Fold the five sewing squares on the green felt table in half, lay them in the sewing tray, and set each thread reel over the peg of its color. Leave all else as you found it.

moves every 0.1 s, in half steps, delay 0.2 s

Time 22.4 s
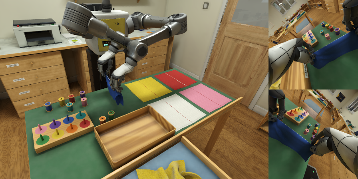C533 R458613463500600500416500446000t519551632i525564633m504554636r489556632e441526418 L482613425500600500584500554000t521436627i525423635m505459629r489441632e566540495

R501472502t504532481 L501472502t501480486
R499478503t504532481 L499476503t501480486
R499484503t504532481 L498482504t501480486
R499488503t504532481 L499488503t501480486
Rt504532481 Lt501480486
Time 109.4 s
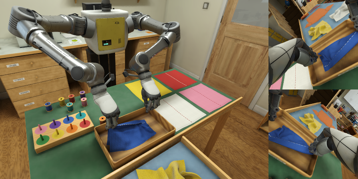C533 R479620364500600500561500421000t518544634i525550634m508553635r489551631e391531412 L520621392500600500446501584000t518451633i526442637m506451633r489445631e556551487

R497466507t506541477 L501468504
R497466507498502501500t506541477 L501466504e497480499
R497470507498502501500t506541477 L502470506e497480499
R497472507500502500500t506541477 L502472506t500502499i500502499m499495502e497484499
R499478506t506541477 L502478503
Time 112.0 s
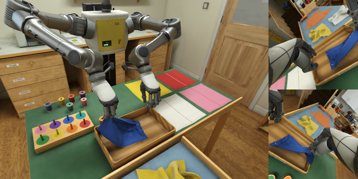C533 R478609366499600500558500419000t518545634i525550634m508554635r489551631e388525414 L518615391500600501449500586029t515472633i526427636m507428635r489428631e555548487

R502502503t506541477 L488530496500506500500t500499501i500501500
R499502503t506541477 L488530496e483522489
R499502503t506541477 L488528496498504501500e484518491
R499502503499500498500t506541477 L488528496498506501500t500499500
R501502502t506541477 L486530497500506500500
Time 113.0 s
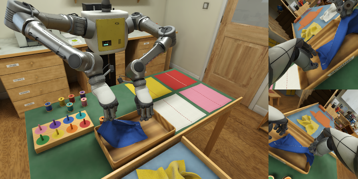C533 R478611365500600500558500419000t518545634i525550634m508554635r489551631e388526414 L511631388500600501457499590027t515471634i525428636m507428635r489427631e550558484

R501504502t506541477 L494532502
R501504502t506541477 L496530501
R501504504t506541477 L496526501e485518496
R501502504t506541477 L497520502e488512496
Rt506541477 L497512502
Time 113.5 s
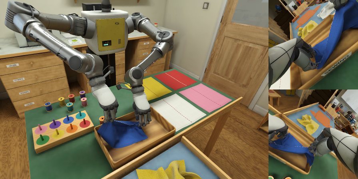C533 R478613365500600500558500419000t518545634i525550634m508554635r489551631e388527413 L510640387500600501458499591027t515471634i525428636m507428635r489427631e547564483

Rt506541477 L499506503
Rt506541477
Rt506541477
Rt506541477
Rt506541477
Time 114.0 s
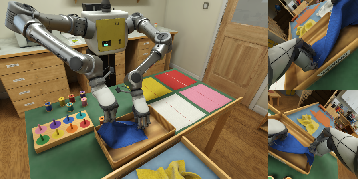C533 R478614365500600500558500419000t518545634i525550634m508554635r489551631e388527413 L509643387500600501458499591027t515471634i525428636m507428635r489427631e546566483

Rt506541477
Rt506541477 L502500503
Rt506541477 L501502504
Rt506541477 L499504503
Rt506541477
Rt506541477 Li499499500
Rt506541477
Rt506541477 L501504504500500500500
Rt506541477 Li500499500
Rt506541477
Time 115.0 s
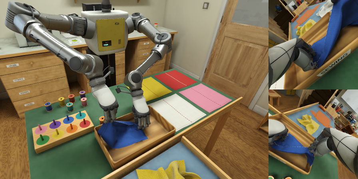C533 R478614365500600500558500419000t518545634i525550634m508554635r489551631e388527413 L509644387500600500458500591027t515471634i525428635m507428635r489427631e545566483

Rt506541477
Rt506541477
Rt506541477
Rt506541477
Rt506541477 Lt500499499i500498500
Rt506541477 Lt501496500i500502501m500503501r500504500
Rt506541477 L502502503t501495500i500503500m500504500r500505500
Rt506541477 Li500504500m500505500r500505500
Rt506541477 Lt501496500i500506500m500506500r500505500
Rt506541477 Lt501495500i500505500m500505500r500505500
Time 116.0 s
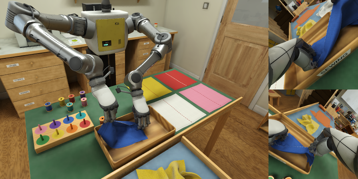C533 R478614365500600500558500419000t518545634i525550634m508554635r489551631e388527413 L509644387500600500458500591023t515468634i525429636m507430636r489431631e546566483

Rt506541477 Li500506500m500505500r500505500
Rt506541477 Lt501495500i500501499m500505500r500505500
Rt506541477 Lt501495500m500505500r500505500
Rt506541477 L498502504t501495500m500505500r500505500
Rt506541477 Lt501494500m500506500r500506500
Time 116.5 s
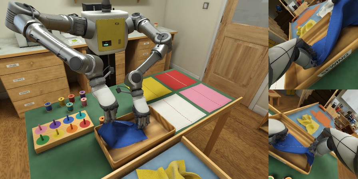C533 R478614365500600500558500419000t518545634i525550634m508554635r489551631e388527413 L509644387500600500458500591011t516463635i525431636m507439636r489439632e546566483

Rt506541477 L499502503t501493499m500506499r500506500
Rt506541477 Lt501492499m500507499r500506500
Rt506541477 Lt502487496i499505499m500505498r500498500
Rt506541477 Lt503472488i498514496m499509495r500497500
Rt506541477 Lt506458478i497522492m499512493r500498500
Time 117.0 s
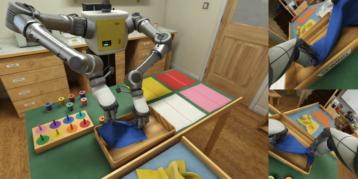C533 R478613365500600500558500419000t518545634i525550634m508554635r489551631e388527413 L509644387500600500458500591007t517460636i525431635m507443636r489447632e546566483

Rt506541477 Lt505460477i497519491m499513492
Rt506541477 Lt505464479i497518492m498513493
R501498504t506541477 Lt505464479
Rt506541477 L499500503t505465479
Rt506541477 L499502503t505465479
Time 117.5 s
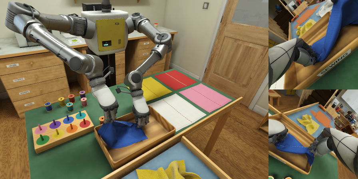C533 R478614365500600500558500419000t518545634i525550634m508554635r489551631e388527413 L509644387500600500458500591000t518451633i524437634m509445635r489445632e546566483

Rt506541477 Lt505465479
Rt506541477 Lt504465479
Rt506541477 Lt504465479
Rt506541477 Lt504465479
Rt506541477 Lt504465479
Rt506541477 Lt504465479
Rt506541477 Lt504465479
Rt506541477 L502502503t504465479
Rt506541477 Lt504465479
Rt506541477 L502500503t504465479
Rt506541477 L502496503t504465479
Rt506541477 L505490504500498500500t504465479
R501496504t506541477 L506482506t504465479
R501494504t506541477 L506474506500498500500t504465479
R501494504t506541477 L507472507500498500500t504465479
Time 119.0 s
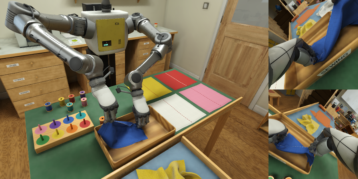C533 R478614365500600500558500419000t518545634i525550634m508554635r489551631e388527413 L510643387500600500457500590000t518450633i524437634m508446635r489445632e546565483

R501494504t506541477 L507470507498498501500t504465479
R501494504t506541477 L509470506498496501500t504465479
Rt506541477 L509470506t504465479
R501494504t506541477 L509470506500498500500t504465479
Rt506541477 L507470507500498500500t504465479e503482498
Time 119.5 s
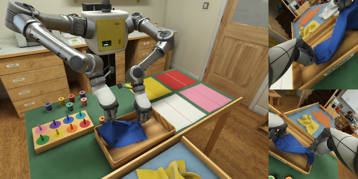C533 R478613365500600500558500419000t518545634i525550634m508554635r489551631e388527414 L512636388499600500455500589000t518450633i524437634m508446635r489445632e550561484

R501494504t506541477 L509470506502496499500t504465479e500476500
R501494504t506541477 L510472508t504465479
R501494504t506541477 L507470507500498500500t504465479
R499496506t506541477 L507474510500496500500t504465479
Rt506541477 L510470508t504465479
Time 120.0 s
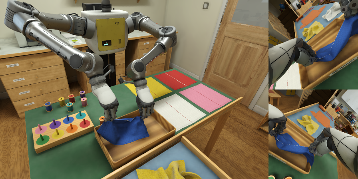C533 R478612366500600500558500419000t518545634i525550634m508554635r489551631e388526414 L514629389500600500453500588000t519450633i524437634m508446635r489445632e551556484

R501492504t506541477 L511470509500498500500t504465479
R501492504t506541477 L508472509500498500500t504465479
R501492504t506541477 L508472509500496500500t504465479
R499494506t506541477 L508470509t504465479
R499494506t506541477 L508470509500498500500t504465479
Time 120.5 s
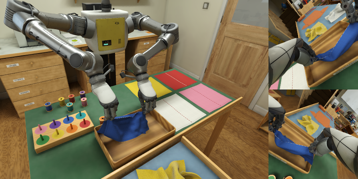C533 R478611366500600500558500419000t518545634i525550634m508554635r489551631e388525414 L516623391500600500451500587000t519450633i523437634m508446635r489445632e554553486

R501494504t506541477 L508472509500496500500t504465479
R501494504501500502500t506541477 L509472511t504465479e505480504
R501494504t506541477 L509470511500498500500t504465479
R499494506t506541477 L508472509500498500500t504465479
R499494506t506541477 L506476508500496500500t504465479
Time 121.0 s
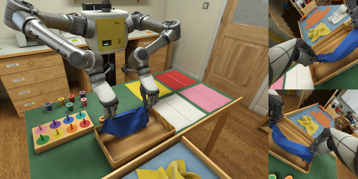C533 R478610366500600500558500419000t518545634i525550634m508554635r489551631e387525414 L518616392500600500448500585000t519450633i523437634m508446635r489445632e556548487

R501496504t506541477 L506480506t504465479
R501496504t506541477 L506484506t504465479
Rt506541477 L503490505t504465479
Rt506541477 Lt504465479
Rt506541477 Lt504465479
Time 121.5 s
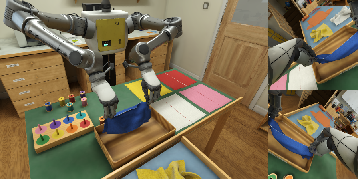C533 R478609367500600500558500419000t518545634i525550634m508554635r489551631e387525414 L520610394500600500446500584000t519450633i523437634m508446635r489445632e558544489

Rt506541477 Lt504465479
Rt506541477 Lt504465479
Rt506541477 Lt504465479
Rt506541477 Lt504465479
Rt506541477 Lt504465479
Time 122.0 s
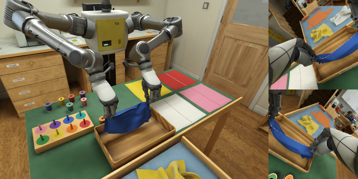C533 R478609367500600500558500419000t518545634i525550634m508554635r489551631e387525414 L520610394500600500446500584000t519450633i523437634m508446635r489445632e558544489

Rt506541477 Lt504465479
Rt506541477 Lt504465479
Rt506541477 Lt504465479
Rt506541477 L501498504t504465479
R501500504t506541477 L501500504t504465479
R497502507t506541477 L500502507t504465479
R496504508500502500500t506541477 L499504510t504465479
R496504508t506541477 L499504513t504465479
R497506509499502498500t506541477 L497504514t504465479
R495506511t506541477 L497506514t504465479
R494506509500502500500t506541477 L499506513t504465479
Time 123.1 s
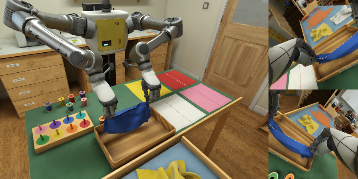C533 R477611368500600500558500418000t518545634i525550634m508554635r489551631e387525414 L519611395500600500446500584000t519450633i523437634m508446635r489445632e559545489

R495506511t506541477 L499506513t504465479
R495508511498504501500t506541477 L500506514t504465479
R494508509t506541477 L498508516t504465479
R495506511500502500500t506541477 L498508516t504465479
R495506511500502500500t506541477 L499506513501498502500t504465479
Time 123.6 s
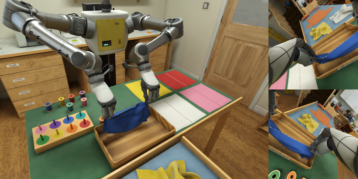C533 R476613370500600500556500417000t518545634i525550634m508554635r489551631e386525414 L519613398500600500446500584000t519450633i523437634m508446635r489445632e560546490

R496506508500502500500t506541477 L498504511t504465479
R497504507t506541477 L498502508500500500500t504465479
R497502507t506541477 L498502508t504465479
R499500506500502500500t506541477 Lt504465479
Rt506541477 Lt504465479
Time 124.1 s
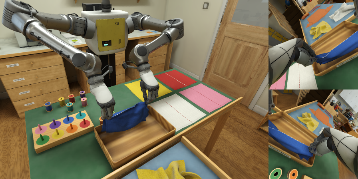C533 R475615371500600500555500416000t518545634i525550634m508554635r489551631e385526414 L518615400500600500446500584000t519450633i523437634m508446635r489445632e561547491

Rt506541477 Lt504465479
Rt506541477 Lt504465479
Rt506541477 Lt504465479
Rt506541477 Lt504465479
Rt506541477 Lt504465479
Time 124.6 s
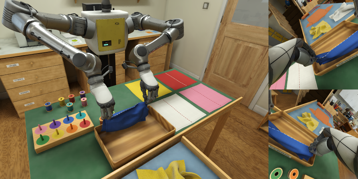C533 R474616371500600500554500416000t518545634i525550634m508554635r489551631e385526414 L518615401500600500446500584000t519450633i523437634m508446635r489445632e561547491

Rt506541477 Lt504465479
Rt506541477 Lt504465479
Rt506541477 Lt504465479
Rt506541477 Lt504465479
Rt506541477 Lt504465479
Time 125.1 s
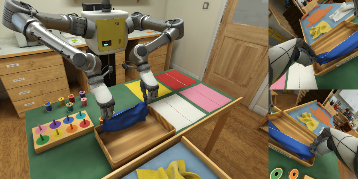C533 R474615371500600500554500416000t518545634i525550635m508554635r489551631e385526414 L518615401500600500446500584000t519450633i523437634m508446635r489445632e561547491

Rt506541477 Lt504465479
R499500503t506541477 L501502502t504465479
R501504502t506541477 L503506501t504465479
R500508500t506541477 L504510499t504465479e495506496
R502512499t506541477 L506512498t504465479e495504496
R502514496t506541477 L508514494t504465479
R504516492t506541477 L509514492t504465479
R507512488t506541477 L511512488t504465479
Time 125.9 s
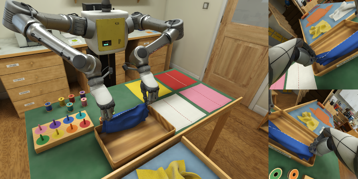C533 R475618371500600500554500416000t518545634i525550635m508554635r489551631e386527414 L519618400500600500446500584000t519450633i523437634m508446635r489445632e561548490

R508510487t506541477 L511512488t504465479
R510508486t506541477 L513510487t504465479
R511508488t506541477 L510508486t504465479
R510508486t506541477 L512508485t504465479
R510508486t506541477 L512508485t504465479
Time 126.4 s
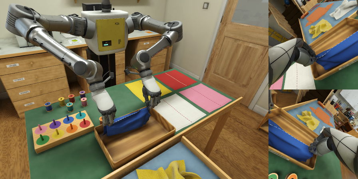C533 R477622367500600500554500416000t518545634i525550635m508554635r489551631e390530412 L522622396500600500446499584000t519450633i523437634m508446635r489445632e559551489

R512510485t506541477 L512510485t504465479
R512510485t506541477 L510510486t504465479
R510510486t506541477 L511510488t504465479
R510510486t506541477 L511510488t504465479
R511510488t506541477 L510512486t504465479
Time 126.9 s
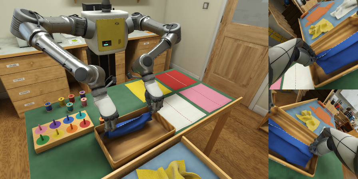C533 R479624363500600500554500416000t518545634i525550635m508554635r489551631e393533411 L524624392500600501446499584000t519450633i523437634m508446635r489445632e558553488

R511510488t506541477 L510512486t504465479
R508512487t506541477 L509512489t504465479
R509512489t506541477 L509512489t504465479
R509512489t506541477e521518496 L508514487497500499500t504465479
R509514489t506541477e524514496 L509514489t504465479
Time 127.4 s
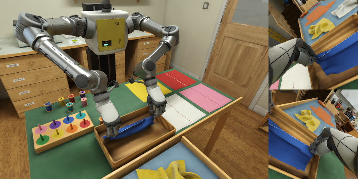C533 R482628358500600500554500416000t518545634i525550635m508554635r489551631e397536410 L527628387500600501446499584000t519450633i523437634m508446635r489445632e555557487

R508516490t506541477e521520496 L508514490t504465479
R508514490t506541477e517524496 L508514490t504465479
R508514490t506541477e515524497 L508516490t504465479
R508514490t506541477e521524496 L508514490t504465479
R508516490t506541477 L506516491t504465479
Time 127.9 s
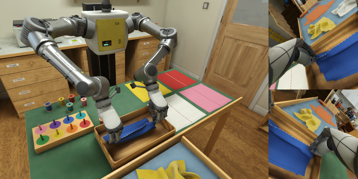C533 R484632355500600500554500416000t518545634i525550635m508554635r489551631e401540409 L529632384500600500446500584000t519450633i523437634m508446635r489445632e552560485

R507516493t506541477 L507516493t504465479
R506518494t506541477 L507518493t504465479
R506518494t506541477 L506518494t504465479
R506516494t506541477 L505516497t504465479
R505512497t506541477 L507512496t504465479
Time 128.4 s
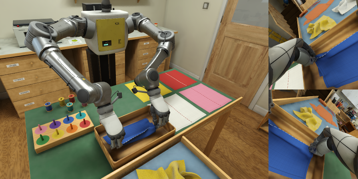C533 R486637351500600500554500416000t518545634i525550635m508554635r489551631e404545409 L531637380500600500446500584000t519450633i523437634m508446635r489445632e549564484

R503508501t506541477 L503510498t504465479e483506492
R501504502t506541477 L503506501t504465479e487504494
R501502502t506541477 Lt504465479
Rt506541477 Lt504465479
Rt506541477 L499498503t504465479
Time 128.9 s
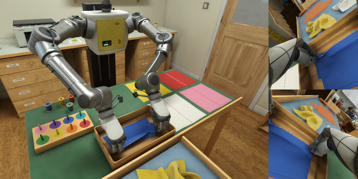C533 R487641350500600500554500416000t518545634i525550635m508554635r489551631e406548408 L532641379500600500446500584000t519450633i523437634m508446635r489445632e547566483

Rt506541477 Lt504465479
Rt506541477 Lt504465479
Rt506541477 Lt504465479
Rt505540477i493480489m497487493r500501500 Lt504466480m498512493r500499500
Rt503527486i497492496m498495496r500506500 Lt502479489i499512496m499504496r500495500
Rt499503497i499506500m499508499r500511500 Lt498502498i501500499m499492499r500492499
Rt498487500i499514500m499513500r500516501 Lt497518501i501493501m499486500r500487500
Rt497483501i500516501m499516501r500510500 Lt496521502i501493501m499484501
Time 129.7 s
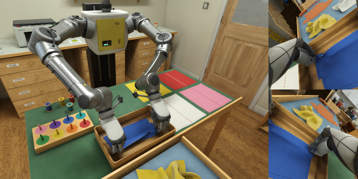C533 R487641350500600500554500416000t518545634i526551635m508554635r489553631e406548408 L532641379500600500446500584000t519450633i524437634m508445635r489444632e547566483

Rt497484501i500515500m499514500r500509500 Lt497519503m499488501r500492500
Rt499494500i500508500m499505500 Lt499507501m500496500
Rt500499500i500502500 Lt500501500r500498500
Rm500498500 Lt500498500
Ri500499500 Lm500501500
